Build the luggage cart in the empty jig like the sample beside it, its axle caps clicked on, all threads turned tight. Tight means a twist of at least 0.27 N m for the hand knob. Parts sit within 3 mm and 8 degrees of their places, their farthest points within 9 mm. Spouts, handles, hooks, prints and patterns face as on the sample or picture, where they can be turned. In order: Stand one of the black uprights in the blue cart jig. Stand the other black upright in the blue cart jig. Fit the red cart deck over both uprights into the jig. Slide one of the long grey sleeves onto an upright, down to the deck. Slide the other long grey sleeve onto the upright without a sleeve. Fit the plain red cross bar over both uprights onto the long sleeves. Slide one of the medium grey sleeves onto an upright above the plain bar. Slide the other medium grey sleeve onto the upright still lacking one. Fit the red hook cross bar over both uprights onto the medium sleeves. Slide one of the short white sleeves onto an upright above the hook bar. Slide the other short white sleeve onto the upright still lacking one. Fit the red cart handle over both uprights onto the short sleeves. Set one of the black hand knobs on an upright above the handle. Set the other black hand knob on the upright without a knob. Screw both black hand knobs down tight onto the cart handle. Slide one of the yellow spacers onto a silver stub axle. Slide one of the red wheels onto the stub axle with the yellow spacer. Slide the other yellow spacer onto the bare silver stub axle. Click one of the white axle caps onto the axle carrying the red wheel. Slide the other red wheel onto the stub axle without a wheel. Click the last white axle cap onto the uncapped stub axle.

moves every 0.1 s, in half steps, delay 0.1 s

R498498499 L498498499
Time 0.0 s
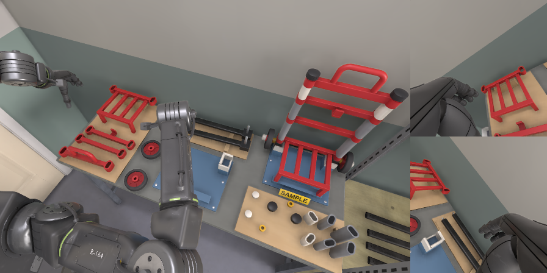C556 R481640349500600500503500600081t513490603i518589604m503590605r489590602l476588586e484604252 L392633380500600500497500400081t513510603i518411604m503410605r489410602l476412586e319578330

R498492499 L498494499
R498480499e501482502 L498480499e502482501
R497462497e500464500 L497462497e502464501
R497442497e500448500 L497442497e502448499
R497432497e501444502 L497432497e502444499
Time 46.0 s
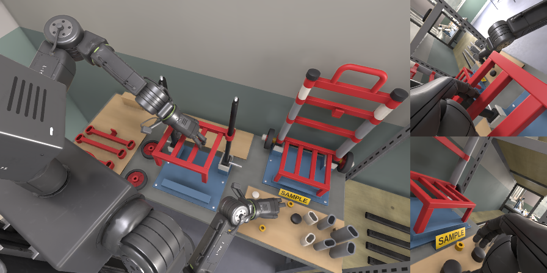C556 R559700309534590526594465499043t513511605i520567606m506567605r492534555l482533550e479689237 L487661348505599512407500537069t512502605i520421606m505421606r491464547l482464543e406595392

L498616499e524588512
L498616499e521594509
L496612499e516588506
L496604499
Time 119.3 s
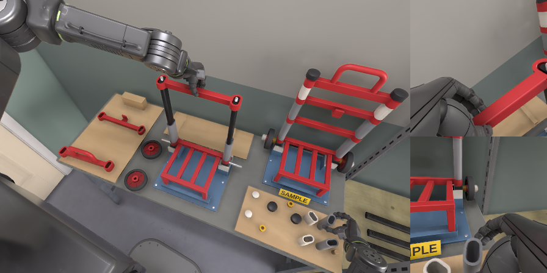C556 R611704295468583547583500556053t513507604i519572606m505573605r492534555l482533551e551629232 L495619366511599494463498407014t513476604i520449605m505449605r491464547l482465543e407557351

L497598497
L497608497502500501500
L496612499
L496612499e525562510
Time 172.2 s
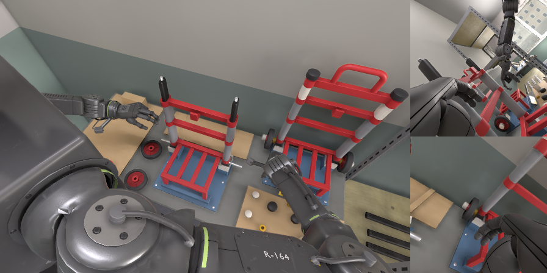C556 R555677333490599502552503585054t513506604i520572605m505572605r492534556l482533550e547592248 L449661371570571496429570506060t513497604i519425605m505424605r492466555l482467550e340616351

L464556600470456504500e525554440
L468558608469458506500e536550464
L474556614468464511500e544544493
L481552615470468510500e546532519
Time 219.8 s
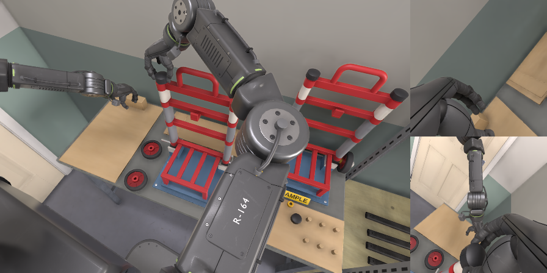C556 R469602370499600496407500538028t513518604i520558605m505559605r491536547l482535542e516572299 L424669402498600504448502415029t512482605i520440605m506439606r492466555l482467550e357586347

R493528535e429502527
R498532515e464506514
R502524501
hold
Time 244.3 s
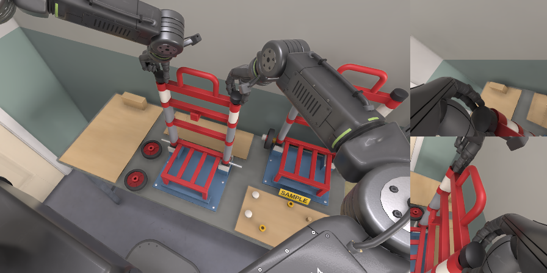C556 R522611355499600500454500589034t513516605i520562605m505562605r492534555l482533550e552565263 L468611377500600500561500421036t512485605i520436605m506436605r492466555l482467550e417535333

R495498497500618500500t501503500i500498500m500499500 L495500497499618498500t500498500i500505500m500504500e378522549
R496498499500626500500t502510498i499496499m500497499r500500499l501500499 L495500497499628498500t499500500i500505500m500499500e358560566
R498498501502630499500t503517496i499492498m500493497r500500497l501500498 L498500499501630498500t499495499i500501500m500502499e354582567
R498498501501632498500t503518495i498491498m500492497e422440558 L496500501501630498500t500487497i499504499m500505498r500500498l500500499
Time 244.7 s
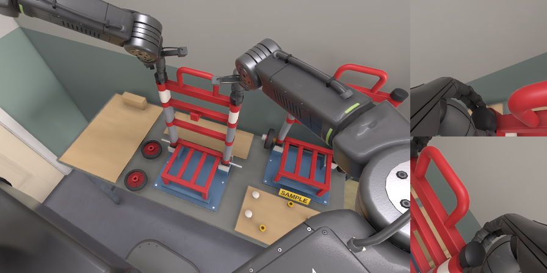C556 R522611355499600499519501598030t512518605i520561606m505560605r492534555l482533549e545549264 L468611376499600499497499400032t513484605i520441606m506438605r492466555l482467550e394540341

R500498500501632498500t503519495i498489497m500490497l501500498 L496498501501630498500t501481495i499507498m499509497l501500498
R499498498501632498500r500500498l500500498e411468577 L498498499501632498500t500481495i499508498m499509498r500500497
R499498496499632498500r500500498e395472581 L498498499501632498500i499509497m500510497l501500498
R499498496499632498500r500500498l500500498e391484582 L498498501501630498500i499509498r500500498l500500498
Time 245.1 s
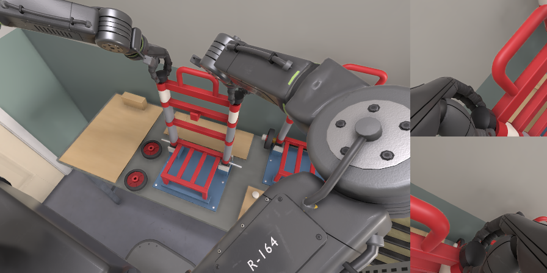C556 R522611355499600500573501568029t512518604i520560605m505559605r492534552l483533547e535544272 L468611376499600499439499421029t514481604i520441605m505439605r492466553l482467548e381548345

R499498496499622498500e384488578 L498498501501620498500r500500498l500500498
R499498496499608498500i499490498r500500498l500501498e381492567 L500498500499606496500r500500498l500500498
R499498496499574498500e405494548 L502498499499574496500
Lr500500498l500499498
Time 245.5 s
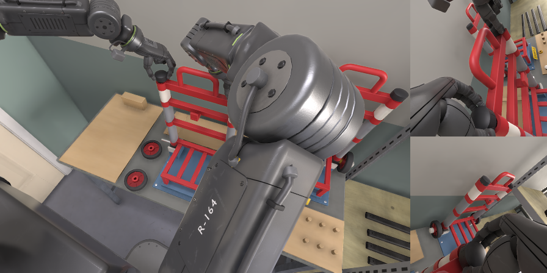C556 R522611355499600500600501506029t512518605i520560605m506559605r492534550l482533545e518541284 L468611377499600500403499476028t514481604i520441605m506439605r492466551l482467546e375559349

R499498496m499492497r500501498l500501499
R501498496500504500500
Lr500499499l500499499
hold
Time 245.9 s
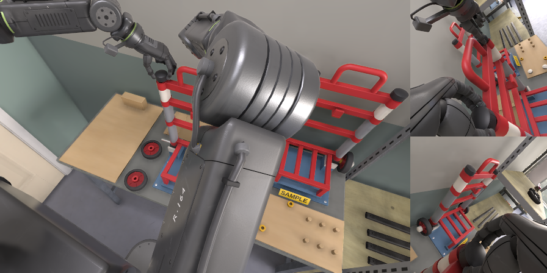C556 R522611355500600500599500488029t512518604i520560605m505559605r492535548l482535543e511540287 L468611377500600500400500494028t514481604i520441605m506439605r492466549l482466544e375563350

hold
Lr499499499
hold
L503496495
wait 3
R501498496500498500500t503515497i499492498m500494498r500501499 L501496498500498500500t499486497i499506498m500507498
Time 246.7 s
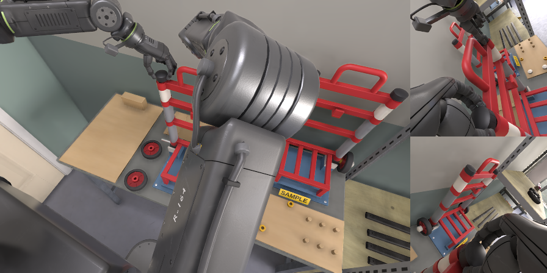C556 R522611355500600500599500488029t512518604i520560605m505559605r492535548l482535543e511540287 L468611377500600500400500494028t514481604i520442605m506439605r491465547l482465543e375563350

R501498496500494500500t501505499i500497499m500498499r500501500 L501496498500494500500t500495499i500502499m500502499
R501498496500492500500t500499500i500501500m500501500r500499500 L501498498500492500500t500501500i500499500m500499500
R501498496500488500500t500499500i500501500m500501500r500499500 L501498496500488500500t500501500i500499500m500499500
R501498496500474500500t500498500i500502500m500502500 L501498496500474500500t500501500i500498500m500498500
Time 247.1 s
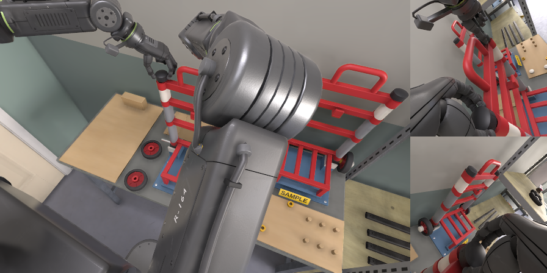C556 R522611355500600500600500492032t512516605i520561605m505560605r492535548l482535543e511540286 L468611377500600499400500490032t514484605i520440605m506438605r491465547l482465543e375562350

R501498496500454500500t500498500i500502500m500502500 L501498496500454500500t500501500i500497500m500497500
R501500498500420500500t500495500i500505500m500506500r500500501l500500501e569494457 L501498498501422502500t500505500i500493500m500494500r500500501l500500501
R501500496501392502500i500505500m500506500r500500503l500499503e604506440 L501498496501392502500t499506500m500496500r500501504l500501503
R501498496501370502500r500499503e635532425 L503498495501372502500t499504500r500501503l500501502e541434481
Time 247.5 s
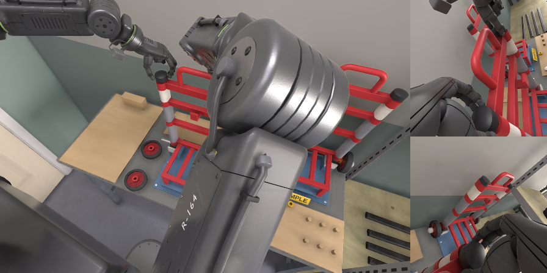C556 R522611355500600499598500520039t512513605i520565605m505564605r492535548l482535544e515538283 L468611377499600499407499464040t514487605i520435605m506434605r491465548l482465544e375559349

R501498496502362501500m501502500r500499505l501499504e640554420 L503496495502362499500r500501506l501502504
R499498498502360501500 L501496498504358499500l500500503
R500498500502360501500r500500503l501499503 L500498500504358499500e607448482
R499498498502358501500r500500502 L498498501504358501500r500500502l500500501e626448475
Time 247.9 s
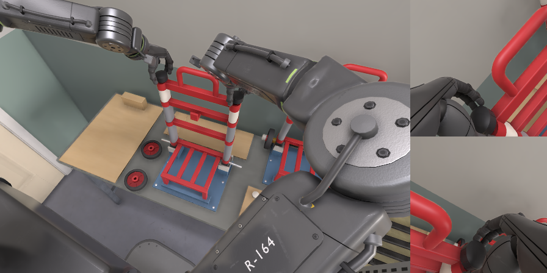C556 R522611355500600498550502587044t512511605i521567605m505567605r492534553l482533548e540546268 L468611376500600498465498406044t513490605i520433605m506433605r491466554l482466548e387546345

R499498498504360501500 L498498499502358501500l501501502e645438455
R501498498504364501500r500500501l500500501 L497498497502362501500e653446443
R501496498504372501500i499500500 L499496496502370501500e642466444
R501496498503396503500 L499496496502394501500e616484453
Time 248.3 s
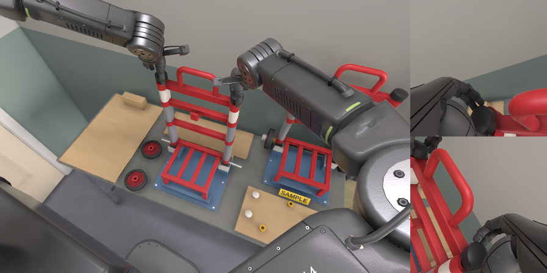C556 R522611355501600499477501597044t512511605i520567605m506567605r492534555l482533550e550558262 L468611377501600499540499408044t513490605i520433605m506433605r491466556l482467550e408537337

R498498501503424503500 L499496496501424502500e587494463
R494498502502456501500 L498498499501456502500
L495498497
R493498498500492500500
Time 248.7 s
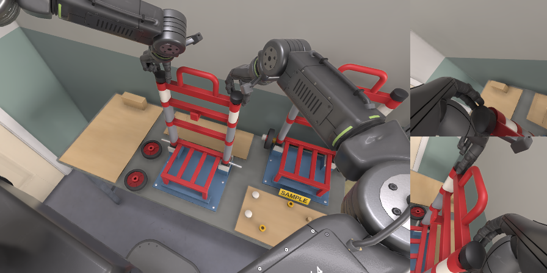C556 R522611355500600500446500584044t512511605i520567605m506567605r492534555l482533550e552565264 L468611377500600500568500427044t513490605i520433605m506433605r491466556l482467550e419536333

hold
hold
hold
hold
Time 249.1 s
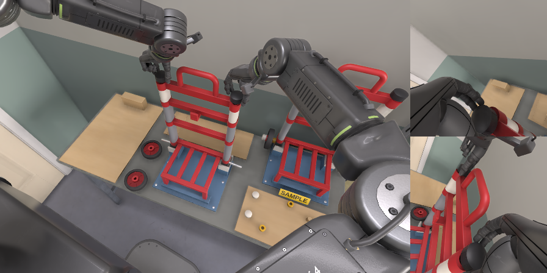C556 R522611355500600500445500583044t512511605i520567605m506567605r492534555l482533550e552565264 L468610376500600500569500427044t513490605i520433605m506433605r491466556l482467550e419536332

hold
R496498499 L494500500
hold
hold
hold
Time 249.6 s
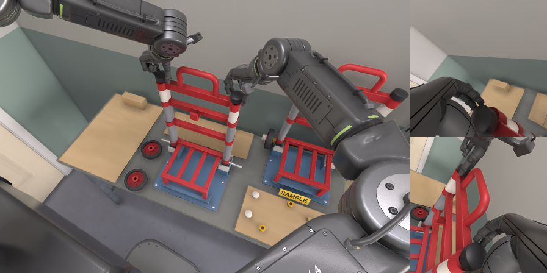C556 R522611355500600500445500584044t512511605i520567605m506567605r492534555l482533550e552565264 L468611377500600500569500427044t513490605i520433605m506433605r491466556l482467550e419536333

hold
R498500499500502500500t500503500i500497500m500497500 L498500499499502498500t500497500i499503500m500503500
R498498499500508500500t500505500i500495500m500495500 L498500499499508498500t500495500i499505500m500505500
R498498499500524500500t500505500m500495500 L498498499500524500500
R498498499499542498500t500505500i500495500m500495500 L498498499500542500500t500495500i500505500m500505500e475488500
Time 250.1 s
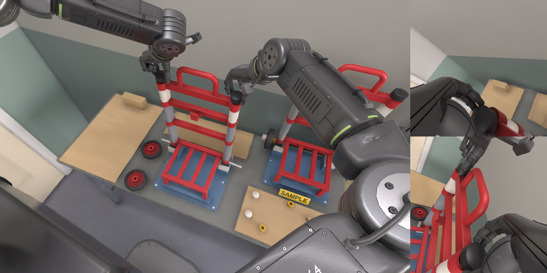C556 R522611355500600500446500584039t513513605i520565605m506565605r492534555l482533550e552565264 L468611377500600500568500426040t513487605i520435605m506435605r491466556l482467550e419536333

R498500499499574498500t500504500i500495500m500495500 L496498499500572500500t500495500i500504500m500505500e440492516
R498498499499600498500t500505500i500495500m500495500 L496498499500600500500i500504500m499500500
R496498499500618500500t501503500i500499500m500499500 L497500497500620500500t499499500i500501500m500501500e378524549
R496498499502628499500t502510498i500496499m499496498r500500499l500500499 L499500496499628498500t499492498i500504499m500503499r500500499l500500499e359560568
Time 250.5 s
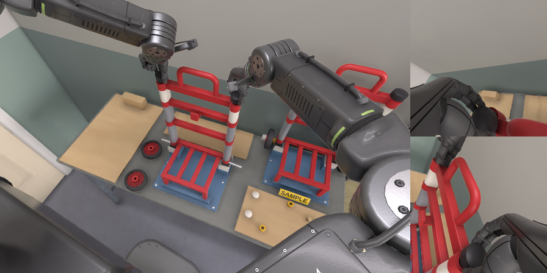C556 R522611355500600499477501597031t512516605i520560606m506560606r492534555l482533550e550558262 L468611377500600500540500408032t514484605i520439605m505439605r491466556l482467550e411534334

R498498499502630499500t502517496i499493498m499493497r500500497l500500498e441444542 L498500499499630498500t500485497i499506499m500507498r500500497l500500498e355582569
R500498500501632498500t502518495i499492498m499491497 L496498501499630498500t500482495i499508498m500509497l501500498
R500498500501632498500t502518495i499490498m500489497l501500498 L496498501501630498500t500484496i499508498l501500498
R501498498501632498500r500500498l501501498e413474577 L499498498501630498500t500482495i499510498m500510497r500500498l501500498
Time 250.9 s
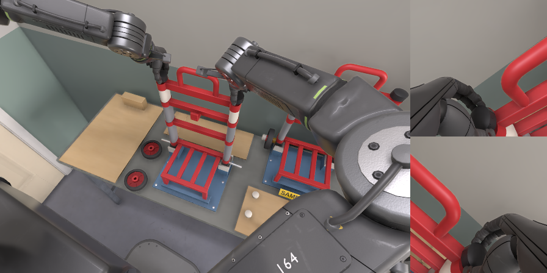C556 R522611355500600499545501589029t512519604i520559605m505561605r492534553l482533548e541547267 L468611377499600499470499404029t514481604i520440605m505439605r492466553l482467548e389544344

R501498496499632498500r500500498e399476580 L499498498501630498500i499509498r500500498
R498498494499630498500i498492498r500500498l500500498e393484580 L500498500499628498500r500500498l500500498
R498498494499622498500e379484575 L500496500499620498500r500500498l500500498
R498498494499608498500r500500498l500500498e373484567 L500496500499606496500
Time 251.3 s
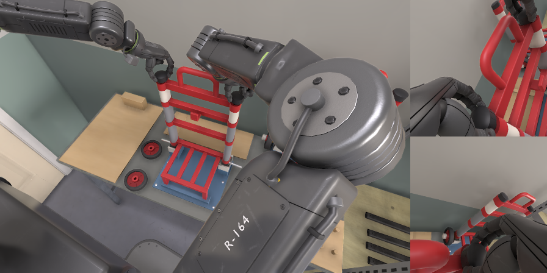C556 R522611355500600499596501529028t512518604i520559605m505560605r492534550l483533546e523542282 L468611376498600500411498455028t514481604i520441605m505440605r492466551l482467546e375557348

R499498496500574500500e398488545 L501496498499574496500r500500498l500499498
R497496497 L501498496499542496500
Rr499501499l500501499
Lt499485497i499507499m500508498r500499499l500499499
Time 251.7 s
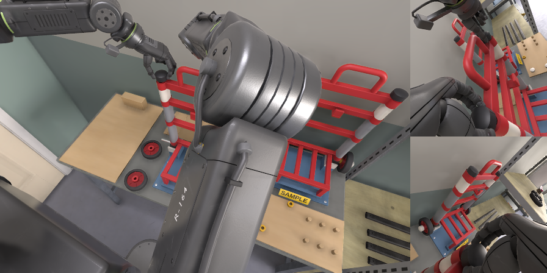C556 R522611356500600499599500489028t512519604i520559605m505560605r492534549l482533544e510540287 L468611377500600500400500493028t514481604i520441605m505440605r492466549l482466544e375563350

Lt498488497i500506499m500507498r500499499
hold
Ri499491498r500501499l500501499 Lt499487497r500499499
Ll500499500
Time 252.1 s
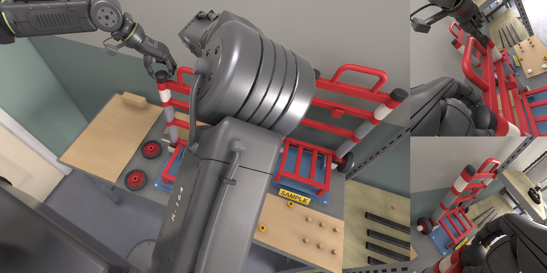C556 R522611355500600499599500489028t512518604i520559605m505560605r491534548l482534544e510540287 L468611377500600500400500494029t513482604i520441605m506440605r492466548l482465543e375563350

R502496493 L501496496
hold
hold
hold
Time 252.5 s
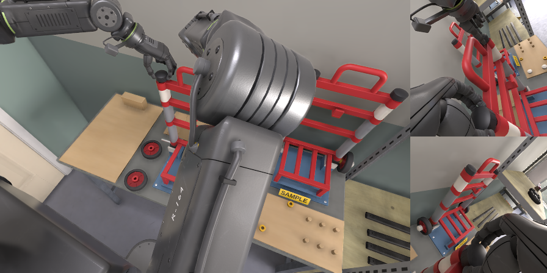C556 R522611355500600499599500489028t513518604i520559605m505560605r491535547l482535543e510540287 L468611377500600500400500494029t513482604i521441605m506440605r492465547l482465543e375563350

R500496494500498500500t501514497i499493498m500492497r500501500 L501496496500496500500t500490498i499504499m500505499r500499499
R500496494500494500500t500505499i500498499m500497499 L501496496500494500500t500497500i500501500m500502500r500499500
R501496496500492500500t500499500i500501500m500501500r500499500 L501496496500492500500t500501500i500499500m500499500r500501500
R501496496502488499500t500499500i500501500m500501500r500499500 L501498496500488500500t500501500i500499500r500501500
R501498496502474499500t500498500i500502500m500502500 L501498496500474500500t500501500i500498500m500498500
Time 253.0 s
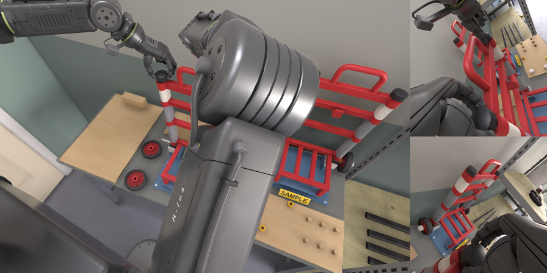C556 R522611355500600499600500492031t513517605i520560605m505561606r492535547l482535543e510539286 L468611377500600499400500491032t513484605i521440605m506439606r492465547l482465543e375563350

R501498496500454500500i500502500m500502500e533492477 L501498496501454502500t500502500i500497500m500497500
R501500496500422500500t499495500i500506500m500505500r500500501l500500501e574498458 L501498496501420502500t500505500i500493500m500494500r500500501l500501501
R501500496501392502500i499508500m500506500r500499503l500499501e615516441 L501498496501392502500t500505500r500501503l500500502
R501500496501372502500i499505500m500504500l501498504e640536426 L503498495502372499500r499499504l500501503e541434481
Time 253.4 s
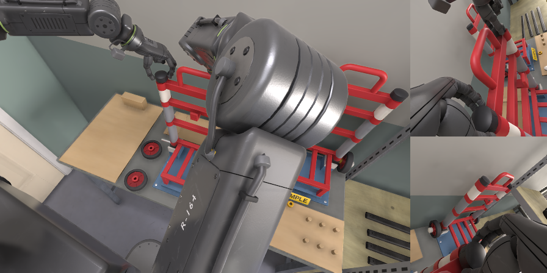C556 R522611355500600499596500528041t513513605i520566605m505566606r492534548l482535543e520538280 L468611377499600499410498456042t513488605i521434605m506433606r492465548l481465544e376555348

R501498498502362501500r500499506l501497504 L503498497502362499500t500501500i499498500r500501505l501502505
R501496498502360501500l500499504 L502496499504360499500
R498498499502358501500l500500503 L500496500504358499500r500500503l500500502e607448482
R498498499502358501500r500500502l500500502 L498498501504358499500r500500502l500500501e625446473
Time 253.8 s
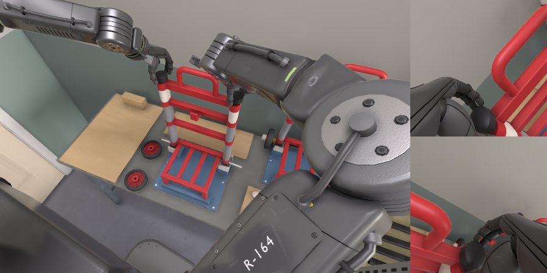C556 R522611355500600498550501587044t512511605i520568605m505568606r492533554l482533548e540545268 L468611377500600498465498406044t513489605i520432605m506432606r492466553l482467548e386547345

R498498499502360501500 L498498499502358501500l500500501e647436453
R501498498502364501500l500500501 L497498497502362501500r500500501e652444441
R501498498504372501500 L499496496502370501500r500500501e642464444
R501498498505396503500 L499496496502394501500l500500501e616482453
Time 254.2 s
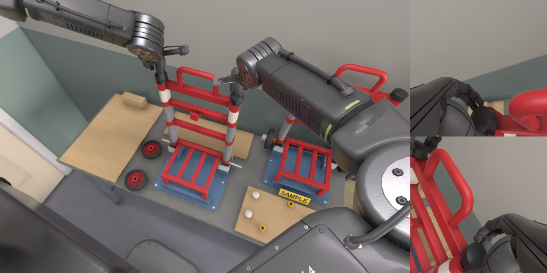C556 R522611355501600498477502597044t512511605i520568605m505568606r492533555l482533550e550557262 L468611377501600499540499408044t513489605i520432605m506432606r492466555l482467549e408537338

R498498501503424503500 L499496496501424502500e587492463
R496498501502456501500 L495498497501456502500
R494498500501478502500
hold
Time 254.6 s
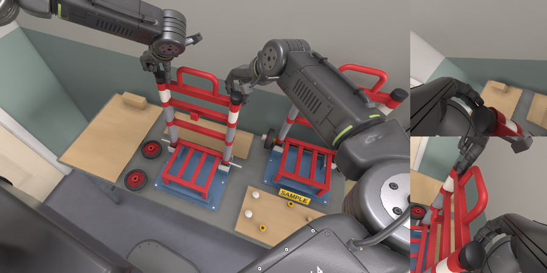C556 R522611355500600500446500584044t512511605i520568605m505568606r492533555l482533550e552565264 L468611377500600500568500427044t513489605i520432605m506432606r492466555l482467550e419536333

hold
R498500499500500500500
L499500498
hold
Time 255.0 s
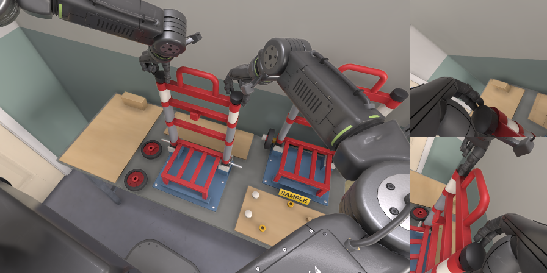C556 R522611355500600500445500583044t512511605i520568605m505568606r492533555l482533550e552565264 L468611377500600500569500427044t513489605i520432605m506432606r492466555l482467550e419536333

hold
R496500499 L496500499
hold
hold
R498500501499502498500t500505500i500495500m500494500 L498500499499502498500t500495500i500505500m500505500
